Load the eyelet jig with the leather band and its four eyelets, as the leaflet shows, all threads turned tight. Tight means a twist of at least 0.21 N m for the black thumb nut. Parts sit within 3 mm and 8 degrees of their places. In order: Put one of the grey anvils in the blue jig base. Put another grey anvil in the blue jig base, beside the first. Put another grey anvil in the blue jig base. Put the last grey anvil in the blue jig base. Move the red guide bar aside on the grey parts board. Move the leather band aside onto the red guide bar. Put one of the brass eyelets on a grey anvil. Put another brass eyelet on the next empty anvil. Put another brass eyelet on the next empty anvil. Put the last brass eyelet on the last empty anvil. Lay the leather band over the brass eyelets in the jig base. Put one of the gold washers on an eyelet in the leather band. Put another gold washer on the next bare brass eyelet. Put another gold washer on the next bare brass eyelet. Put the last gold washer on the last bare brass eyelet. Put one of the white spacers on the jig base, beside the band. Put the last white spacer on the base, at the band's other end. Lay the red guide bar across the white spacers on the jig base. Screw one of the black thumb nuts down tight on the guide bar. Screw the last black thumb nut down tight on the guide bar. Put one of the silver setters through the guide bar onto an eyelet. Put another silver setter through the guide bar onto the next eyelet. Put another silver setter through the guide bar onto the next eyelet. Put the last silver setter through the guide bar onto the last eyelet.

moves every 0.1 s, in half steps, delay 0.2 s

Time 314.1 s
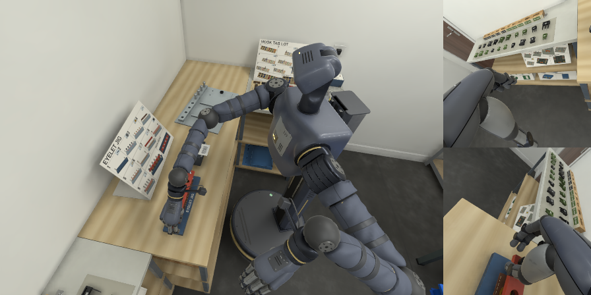C549 R462726341500600500477500403024t516528624i523567625m506567625r490540566l479539559e489669440 L532668284500600500591500542096t515512623i521394624m504394625r487393622l472396602e619663274

R454500515501490498500
R442502514500492500500
R441504516500496500500m498491498
R446504516m498489497 L494500506
R464504493i499492499
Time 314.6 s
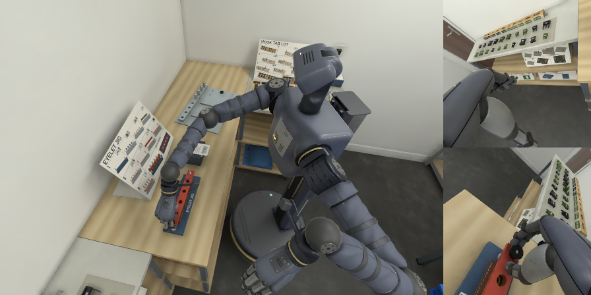C549 R451725344500600499485499401029t515527624i525575626m506568626r490540566l479539559e490670439 L532668284500600500591500542096t515512623i521394624m504394625r487393622l472396602e619663274

R493502464i499490499m500499500
R527498456502500501500i500497500m501502501 L504500498
R544498474i500501500e498494503
R533500493e492492516
Rt507505500i500501500m500501500e497498505
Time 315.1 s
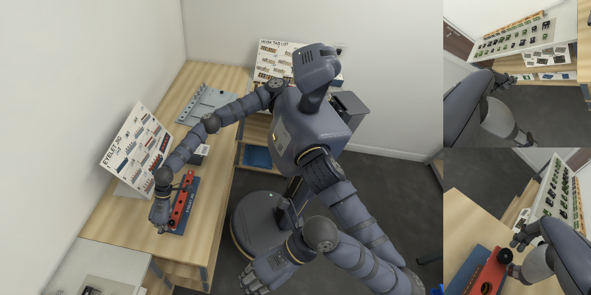C549 R452726338499600501484501401030t508521624i524566625m507566625r490540566l479539559e492669432 L531668284500600500591500541096t515512623i521394624m504394625r487393622l472396602e618662274

R509500494t509508500
Rt508508500 L503500495
Rt508510499
Rt507513498
R502500497t506515498 L497500501
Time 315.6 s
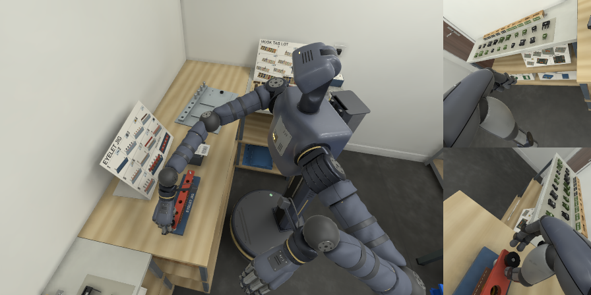C549 R454726338500600501484501401033t514519625i524567625m506567625r490540566l479539559e492669432 L531668284500600500591500541096t515512623i521394624m504394625r487393622l472396602e619662275

Rt504516497
R502498494t502516497 L499502497
R503496492t500517497
R518496491t499517496
R539496488t499518496
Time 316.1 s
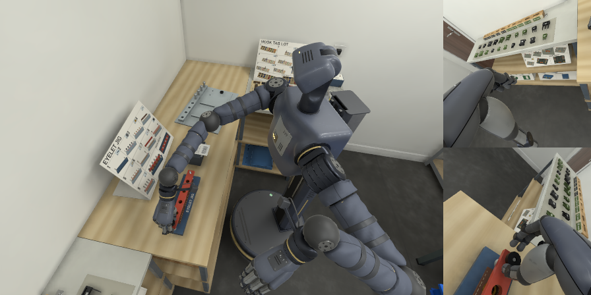C549 R455726339500600501484501401030t519522625i524567625m506567625r490540566l479539559e491669432 L531668285500600500591500542096t515512623i521394624m504394625r487393622l472396602e619662274

R542496509t498516496
R530498537t497502500
R501500542t497491502
R472500524t498489503
R457502510t499491502
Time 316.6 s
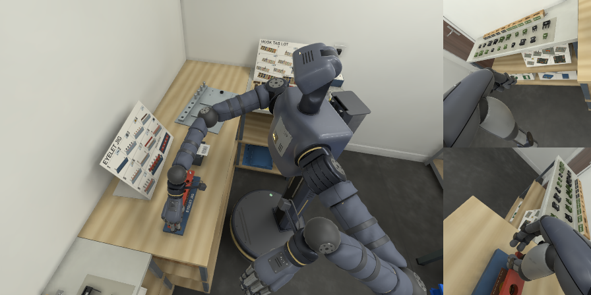C549 R461725343499600500484500401016t516536623i524567625m506567625r490540566l479539559e489669442 L531668284500600500591500542096t515512623i521394624m504394625r487393622l472396602e619662275

R446502509
R441504516m498493498
R444504518m498489497 L494498506
R461504498i498493499m499492498
R486502467i498489498m500499500 L499498504
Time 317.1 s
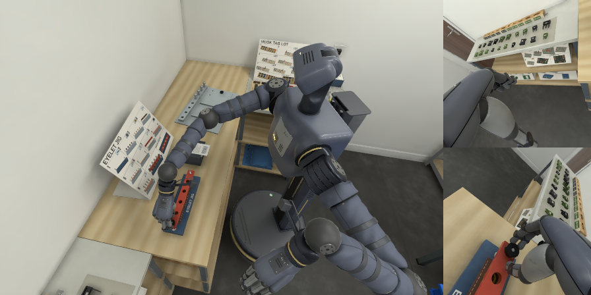C549 R450725344500600500484500401029t515527625i525575627m506567625r490540566l479539559e490669437 L531668284500600500591500542096t515512623i521394624m504394625r487393622l472396602e619662274

R521500454i499496499m500502501 L504500498
R545500470i500500499e497494501
R554500488i500502500
R560500492t507504500
R555500508t510509499
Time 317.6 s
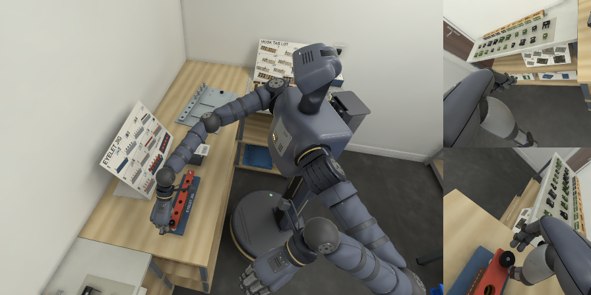C549 R456725338500600501484500401032t510519625i523566625m506567625r490540566l479539559e491668433 L531668285500600500591500541096t515512623i521394624m504394625r487393622l472396602e618663274

R535500533
R502500537t500501500 L501502498
R470500526
R455502513
R446502512
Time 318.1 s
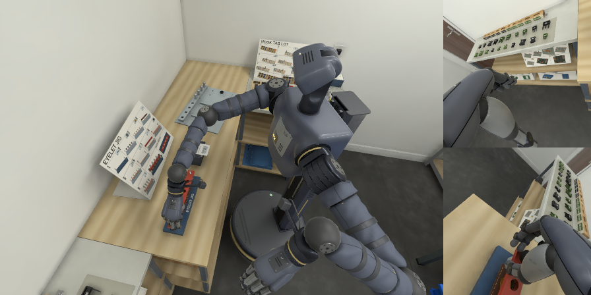C549 R460725343500600500485500401027t516527625i523567625m507571627r490540566l479539559e489669441 L532668285500600500591500542096t515512623i521394624m504394625r487393622l472396602e619663274

R439504515m498492498
R443504517m499489497 L495500504
R461504498i499493500m500493498 L496498507
R488502468i499490499m500499500
R523498455i500496500m500502501e511490462
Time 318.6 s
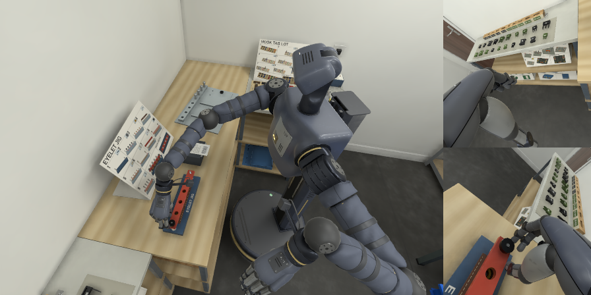C549 R448726344500600500484500401025t515527625i524569626m506565625r490540566l479539559e491669435 L531668285500600500591500542096t515512623i521394624m504394625r487393622l472396602e618662274

R545498470i500500499e497492501
R552500487i500501500 L503500499
R559500491t506505499
R553498507t509509499
R535500533t504506499 L503500495
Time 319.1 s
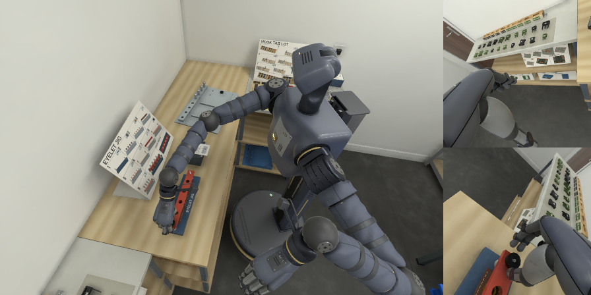C549 R459726338500600500484500401027t514525625i524566625m506567626r490540566l479539559e491668434 L531668285500600500591500541096t515512623i521394624m504394625r487393622l472396602e618663274

R500500539t500501500 L501500498
R470500526
R455500513
R446502512m499497499
R442504514m498492497
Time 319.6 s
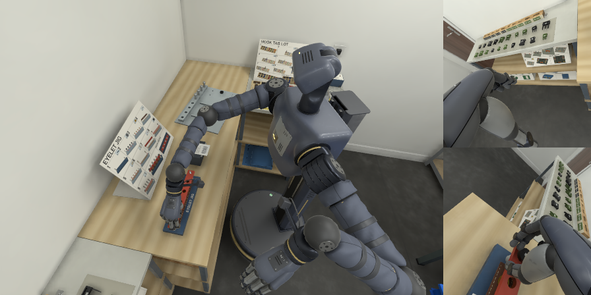C549 R458725343500600499485499401028t515527624i524566625m508574628r490540566l479539559e489669441 L532668285500600500591500542096t515512623i521394624m504394625r487393622l472396602e619663274

R446504516m499488496 L495500504
R460504499m499491497 L496498507
R485502468i498490498m500499500
R520498456m500502501e512492460 L503500499
R545498470i500499500e498492499
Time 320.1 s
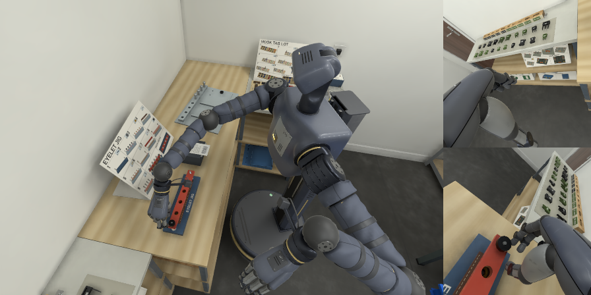C549 R448726342500600500484500401023t515527624i524567625m506564624r490540566l479539559e492669432 L531668285500600500591500541096t515512623i521394624m504394625r487393622l472396602e618662274

R552500487i500501501e492498523
R562500491t506504500e492500523
R555498508t510508500i500501500e487498537 L502498501
R536498532t505507499e484498557
R502502537t501501500e488500543
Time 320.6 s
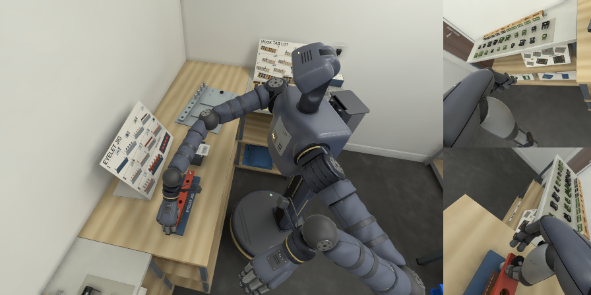C549 R461726340499600500484500401025t516527625i524566626m506566625r490540566l479539559e490668436 L531668284500600500591500542096t515512623i521394624m504394625r487393622l472396602e619662274

R470502526t499500500
R454500515t498499500
R444502511t499499500
R438504514
R440504517m498490497 L492500504
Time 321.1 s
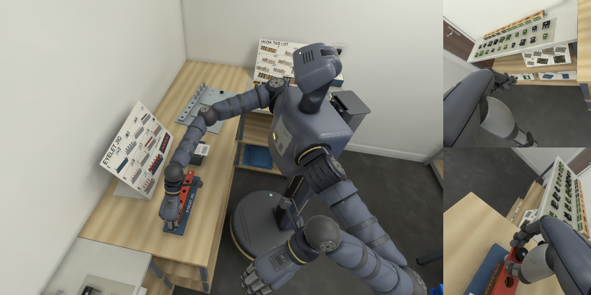C549 R455725343500600500485500401029t515527624i525568626m507575627r490540566l479539559e489668440 L532668284500600500591500542096t515512623i521394624m504394625r487393622l472396602e619662275

R457502500i498495499m499491498
R485502468i498490499m500498500
R523500455i499496499m500501500 L504500498
R543498471i500499500m501502501
R535498502i500501500
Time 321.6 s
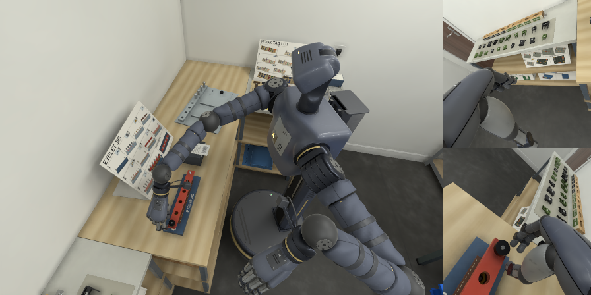C549 R450726339500600500484500401026t511524624i523565625m506566625r490540566l479539559e492668430 L531668284500600500591500541096t515512623i521394624m504394625r487393622l472396602e618662274

R521500519t506504500m500501500e488498535
R509500518t508506500e490494525 L502498504
Rt503504500
Rt500501500
R499500502 L498500499
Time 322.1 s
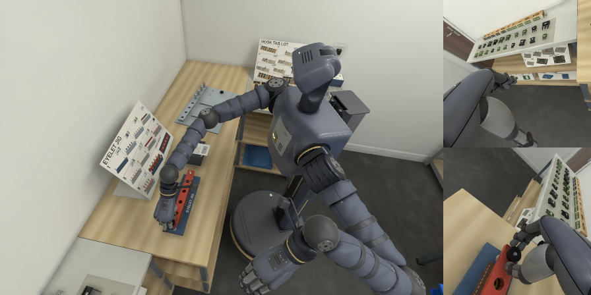C549 R454726341500600500484500401025t516527625i523567625m506568625r490540566l479539559e490668436 L531668284500600500591500542096t515512623i521394624m504394625r487393622l472396602e619662275

hold
hold
hold
R499500502
Rm500498500
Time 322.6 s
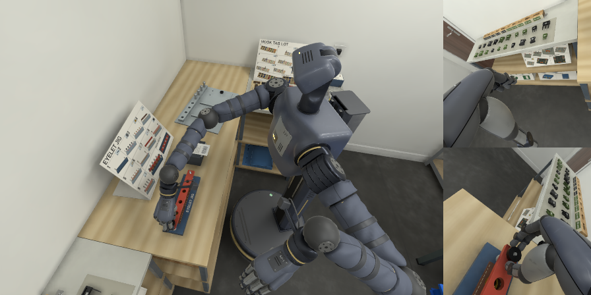C549 R454726341500600500484500401025t515527625i523567625m506568625r490540566l479539559e490668436 L531668284500600500591500542096t515512623i521394624m504394625r487393622l472396602e619662274

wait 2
R499502502t500506500m500499500
R497502501m500500499
R497502501
Rt500507498i500496499m500495499
Rt501519493i499489497m500489497r500500497l500500498
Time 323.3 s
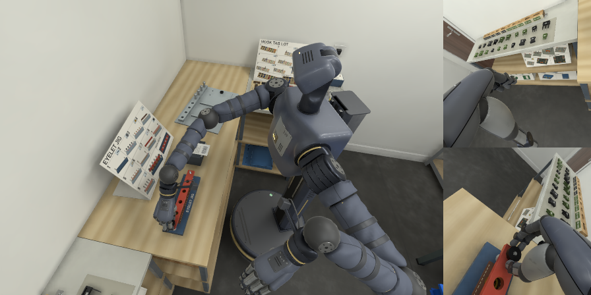C549 R454726341500600500484500401023t516530625i524568626m506568625r490540566l479539559e490668436 L531668284500600500591500542096t515512623i521394624m504394625r487393622l472396602e619662274

Rt503531486i498483494m499483493
R499500502500502500500t503533485i497482494m499483493r500500497l501500497
R499500502500516500500t504533485i497482494r500500497
R499500502500530500500l501501498
R499500502500536500500r500500497l501501498
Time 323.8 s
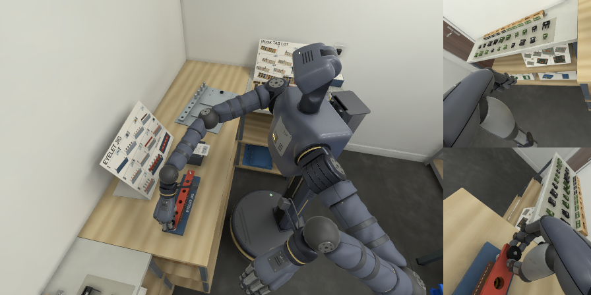C549 R454726341500600500480500402019t514532624i524565625m505566625r490540562l479539556e490668437 L531668284500600500591500542096t515512623i521394624m504394625r487393622l472396602e619662274

R497500501500538500500t506533485m500483493r500500497l500500498e499504509
R497500501500538500500l500500498
R496500502500536500500t508533485r500501497l500500498
R496500502500524500500
Rl500501498
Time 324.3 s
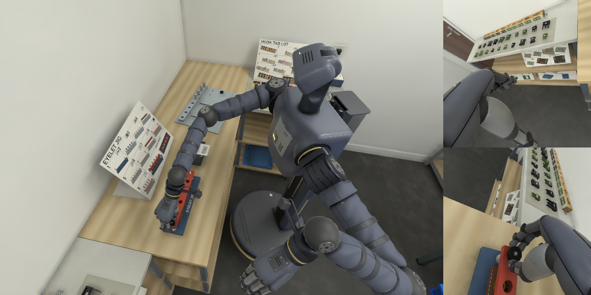C549 R454726341500600500449500414018t512532624i525565625m506566625r490540559l479540553e489667439 L531668284500600500591500542096t515512623i521394624m504394625r487393622l472396602e619662274

hold
Rt510533484r499501499
R496500502502504501500
R496500502502514501500
R498500503500522500500t510534484r500501499l500501500
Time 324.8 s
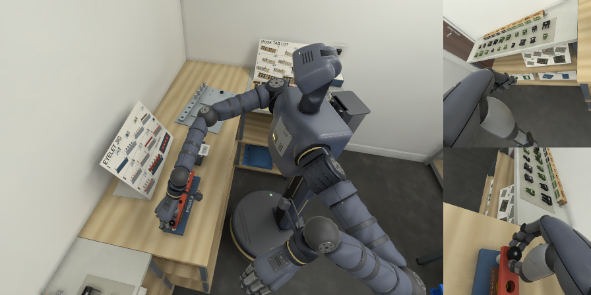C549 R454726341500600500445500416019t512532624i525565625m506566625r490542557l478541551e489667439 L531668284500600500591500542096t515512623i521394624m504394625r487393622l472396602e619662274

R498500503500528500500
R496500502500528500500
R499500502501518498500t511533485i496482494
hold
R500500500
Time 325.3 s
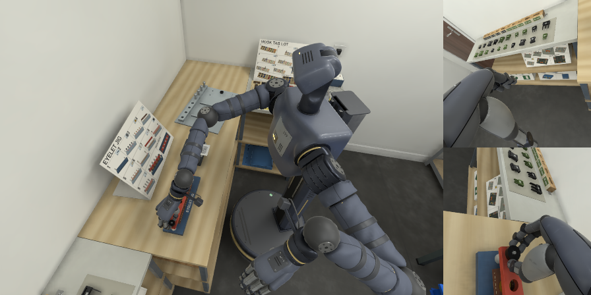C549 R454726342500600499430500429018t513532624i525566625m506564625r490543556l478542551e489667438 L531668284500600500591500542096t515512623i521394624m504394625r487393622l472396602e619662274

hold
Rt511533485i496480493m500486494
hold
R501500498
R504500498
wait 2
R504500498500514500500t512534484
R504500498500524500500
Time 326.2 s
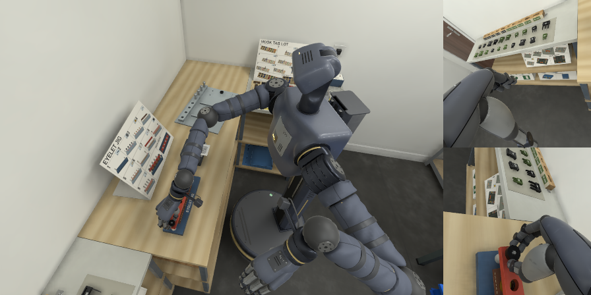C549 R454726342500600500429500430018t513532624i524566625m506564625r490543556l478542551e489667437 L531668284500600500591500542096t515512623i521394624m504394625r487393622l472396602e619662274

R504500498500528500500
R504500498500528500500e504494483
R504500498500520500500
hold
hold
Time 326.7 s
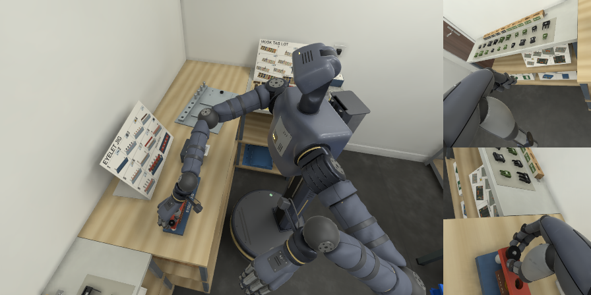C549 R454726341500600499416499445019t516532624i524566625m506565625r490543556l478542551e490666434 L531668284500600500591500542096t515512623i521394624m504394625r487393622l472396602e619662274

R502500501500516500500
R502500501500530500500
R500500500503524499500
hold
hold
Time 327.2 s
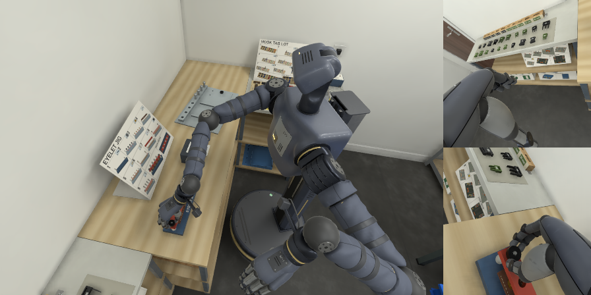C549 R454726341500600500410500457019t515532624i524565625m506565625r490543556l478542551e491667432 L531668284500600500591500542096t515512623i521394624m504394625r487393622l472396602e619662274

hold
hold
R501500503500514500500
R501500503500524500500
R501500503500518500500
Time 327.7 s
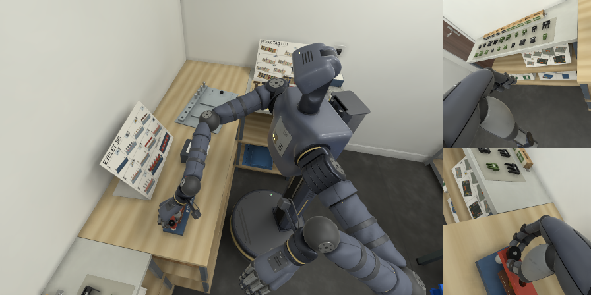C549 R454726341500600500407500462019t515532624i524565625m506565625r490543556l478542551e491667431 L531668284500600500591500542096t515512623i521394624m504394625r487393622l472396602e619662274

hold
hold
R501502503500514500500
R501502503500524500500
R501500503500520500500t512534484m499483492
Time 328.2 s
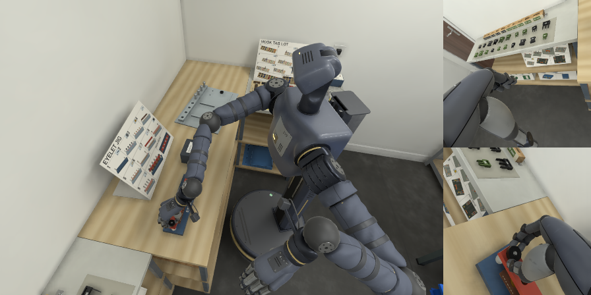C549 R454726341500600500405500469019t514532624i524565625m507566625r490543556l478542551e492667429 L531668284500600500591500542096t515512623i521394624m504394625r487393622l472396602e619662274

hold
hold
hold
R501500503501514498500t514534484
R501500503501524498500
R501502503500520500500
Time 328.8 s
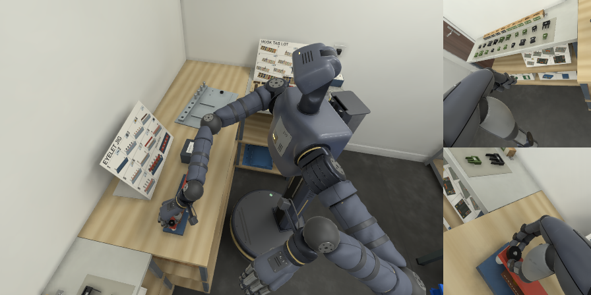C549 R454726341500600500402500480019t514532624i524565625m507566625r490543556l478542551e494667426 L531668284500600500591500542096t515512623i521394624m504394625r487393622l472396602e619662274

hold
hold
R499500504501514498500
R499500504501524498500t515534484e510494478
R499502504500520500500
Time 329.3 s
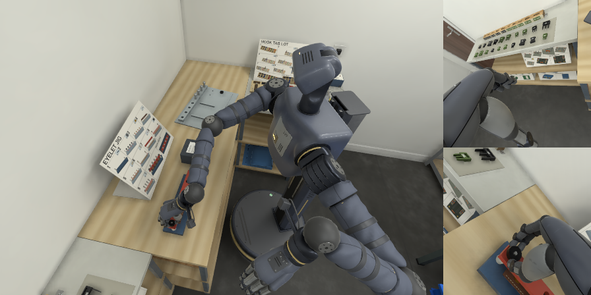C549 R454726341500600500401500488019t514532624i524565625m507566625r490543556l478542551e495667423 L531668284500600500591500542096t515512623i521394624m504394625r487393622l472396602e619662274

hold
hold
hold
R501500506501516498500t516534483i496480492m498482492
R501500506501526498500
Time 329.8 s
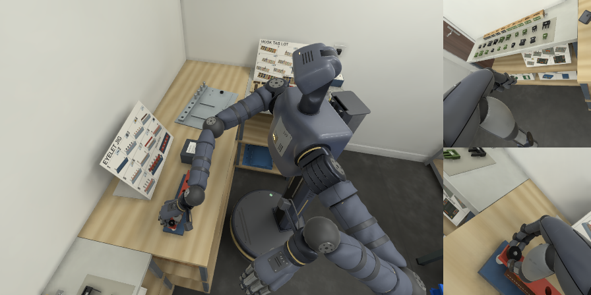C549 R454726341500600499400500497019t514532624i524565625m507566625r490543556l478542551e496667421 L531668284500600500591500542096t515512623i521394624m504394625r487393622l472396602e619662274

R502502504500520500500
R502500497500508500500m500491497
Rt513534484i497476491m501494498
hold
Rt511529488i497479493m501495498
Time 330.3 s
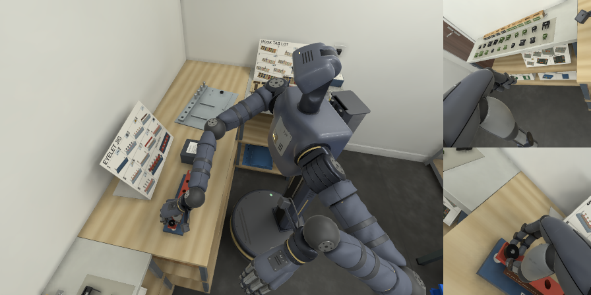C549 R455726342500600500400500508016t517532624i524568626m505559623r490543556l478542551e498667418 L531668285500600500591500541096t515512623i521394624m504394625r487393622l472396602e619662274

Rt505513496i497491498m500498499
Rt499500500i499501500m499500500
Rt500498500i499502500m499502500
Rt501497500i499503500m500503500
Rt501497500i499504500m500504500 L500500500
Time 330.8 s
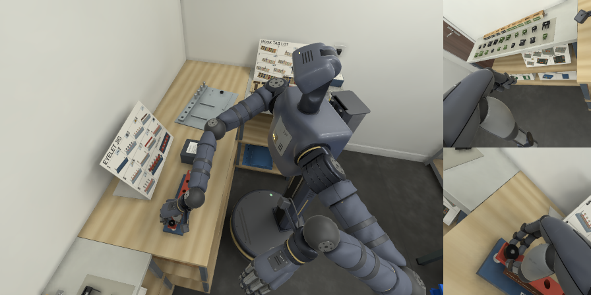C549 R454726342500600500400500509020t516530624i525569626m504560623r490543556l478542551e498667418 L531668284500600500591500542096t515512623i521394624m504394625r487393622l472396602e619662274

Rt501489500i500509500m501512501r500500503l501498502
Rt499490500i500505500m501513501r500499504l500499503
Rt499493500i500501500r500498507l501498505
Rm501503501l500499504
Rt499500500r500501503
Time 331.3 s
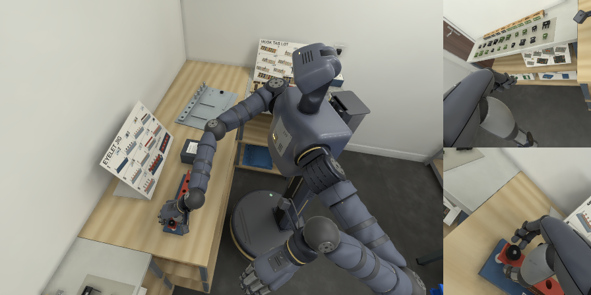C549 R455726341500600500400500509041t516519624i524575626m506575625r490541561l478540555e498667418 L531668284500600500591500542096t515512623i521394624m504394625r487393622l472396602e619662274

Rr500500502l500500502
R500500500r500500502
Rl501500502
Rr500500502
R500498500r500499501
R500494500l500500501
R501480503
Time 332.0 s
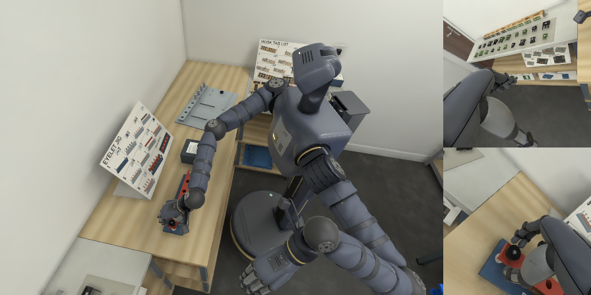C549 R455726341500600500400500509040t515519624i524574626m506574625r490541566l479540559e498667418 L531668284500600500591500542096t515512623i521394624m504394625r487393622l472396602e619662274

R501466510
R505464532
R510470557
R513480581500502500500e461490587
R515488597500504500500e464492594
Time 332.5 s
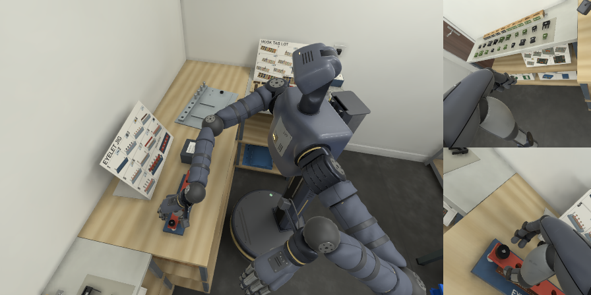C549 R456719348500600500400500509040t515519624i524574626m506574625r490540566l479540560e493664426 L531668284500600500591500542096t515512623i521394624m504394625r487393622l472396602e619662274

R517494608500508500500e470496602
R519496612501510498500
R521498613501512498500
R521500613501512498500
R519502614501512498500e500500601
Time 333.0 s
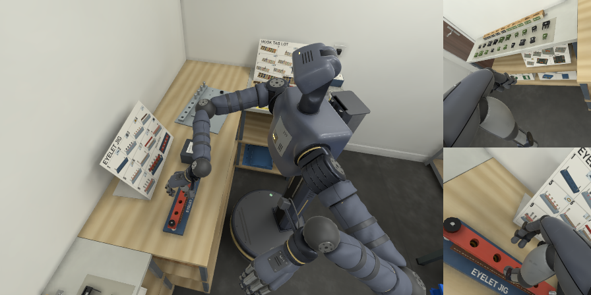C549 R461717378499600499402499517040t515519624i524574626m506574625r490540566l479540560e486664453 L531668284500600500591500542096t515512623i521394624m504394625r487393622l472396602e619662274

R521502613501514498500
R521502613501514498500
R521502613501514498500
R522500614501514498500e525494599
R523500612501514498500e531488598
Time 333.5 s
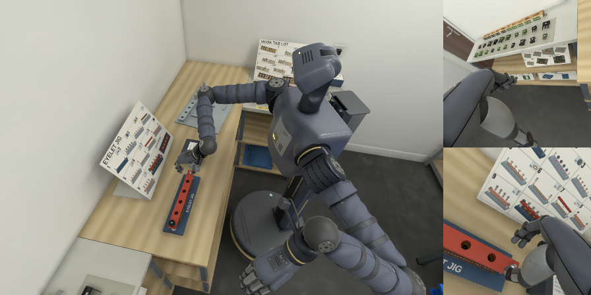C549 R466717408500600499404500529040t515519624i524574626m506574625r490540566l479540560e488665479 L531668284500600500591500542096t515512623i521394624m504394625r487393622l472396602e619662274

R522500611501514498500e539492596
R522502611503512499500e546490596
R522500611502512501500e555484595
R522500611500514500500
R523500609501514498500
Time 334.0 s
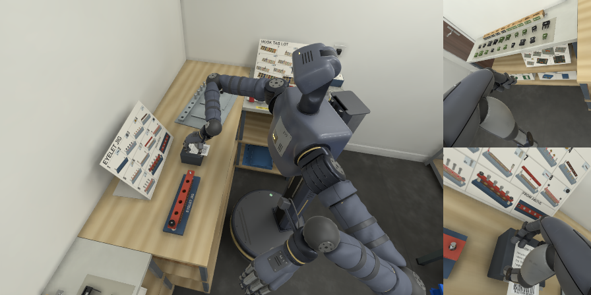C549 R472717438499600500409499541040t515519624i524574626m506574625r490540566l479540560e500662506 L531668284500600500591500542096t515512623i521394624m504394625r487393622l472396602e619662274

R524500610501514498500
R524500610500514500500
R524500610500512500500
R523500609500512500500
R524500610501514498500
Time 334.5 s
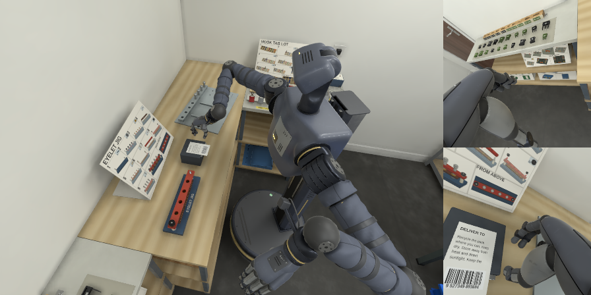C549 R478717465500600499414500551040t515519624i524574626m506574625r490540566l479540560e523657529 L531668284500600500591500542096t515512623i521394624m504394625r487393622l472396602e619662274

R524500610501514498500
R524500610500514500500
R524498610502514501500
R524498610502512501500
R524500610500512500500e603472509
